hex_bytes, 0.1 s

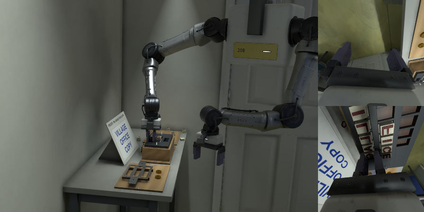R -23 519 1765, 1 100 -2, 99 -1 -14, 19. L 212 474 1352, 0 100 0, -79 0 62, 94. Base. Camera 612, 1 19 98, 100 -3 0

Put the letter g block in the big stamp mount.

80480A8137ED803800B11800800800800800800000800800800
